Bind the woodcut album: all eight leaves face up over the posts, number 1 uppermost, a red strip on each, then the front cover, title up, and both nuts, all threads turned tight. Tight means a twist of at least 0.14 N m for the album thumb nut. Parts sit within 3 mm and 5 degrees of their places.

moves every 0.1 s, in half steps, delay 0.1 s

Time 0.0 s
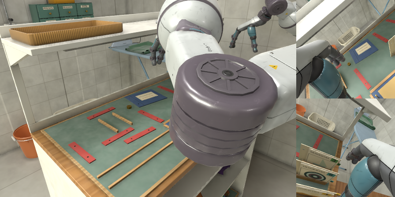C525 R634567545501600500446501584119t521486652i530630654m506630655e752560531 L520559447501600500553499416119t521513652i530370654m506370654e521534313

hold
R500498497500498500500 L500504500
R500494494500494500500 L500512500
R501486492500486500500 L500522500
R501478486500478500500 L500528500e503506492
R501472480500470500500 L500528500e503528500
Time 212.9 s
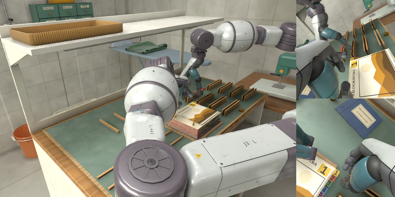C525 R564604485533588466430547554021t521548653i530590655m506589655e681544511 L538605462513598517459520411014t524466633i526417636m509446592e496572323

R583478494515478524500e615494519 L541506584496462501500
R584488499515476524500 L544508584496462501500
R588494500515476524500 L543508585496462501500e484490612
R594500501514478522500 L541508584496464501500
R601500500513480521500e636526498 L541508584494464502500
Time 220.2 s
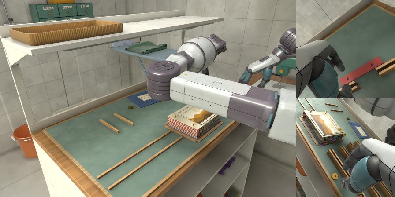C525 R624601475501600499404501528021t521548653i530590655m506589655e757554506 L573614531508599489568487428020t524472634i525416635m509446592e514566426

L517504538517500514500t501501499i501504499m500500497
L512518526512500511500t500501500i500501500m500500501
L506524519507500508500t500497500
L502532509t500496500
L503532503t500500499
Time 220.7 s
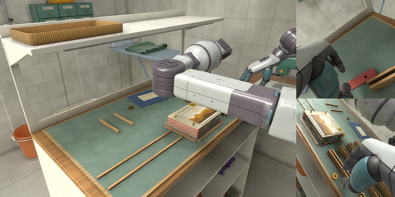C525 R624601475501600499404501528021t521548653i530590655m506589655e758553506 L576619539498600500569501427017t524469633i526418635m509446593e519567432

L502524499t500498499i500502499m500500498
L502514499t500499500i500499500m499500500
L500506500t500500501i500501500
Lt500498500i500502500m500500499
Lt500497499m500501496
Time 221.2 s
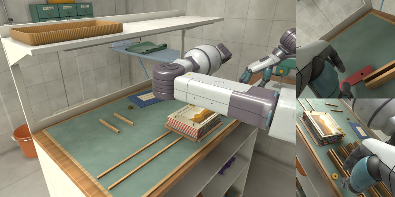C525 R624601475501600499404501528021t521548653i530590655m506589655e758553506 L576622539498600500569501427015t524468633i526418635m508446593e518569432

Lt500498500i500499500m501500500
Lm500500502
L499504498e499494498
L499510498
L499518498
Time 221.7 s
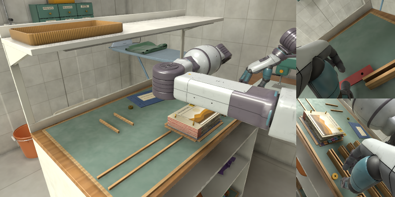C525 R624601475501600499404501528021t521548653i530590655m506589655e758553506 L576623539498600500569502427013t524466633i526418635m509446593e518569432

L499524498
L496524498
L499520498
L499514498
L502508499
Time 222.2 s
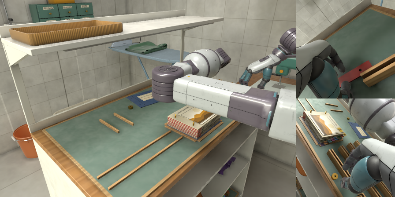C525 R624601475501600499404501528021t521548653i530590655m506589655e758553506 L575629539498600500569501427013t524466633i526418635m508446593e518572431

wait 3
L498502501
L498504501i500500501
L500504500
hold
hold
L500504500500502500500t500498500i500501501
Lt500495500i500505500
L500504500500500500500
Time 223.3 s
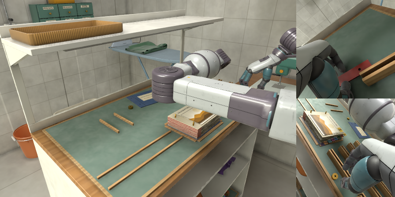C525 R624601475501600499404501528021t521548653i530590655m506589655e758553506 L575629539498600500568502427013t524466633i526418635m508446593e518572431

Li501505500
Lt500502500i500500501
Lt500500499i500502499m500500498
Lt500499499i500503499m500501496
L500502500t500497499
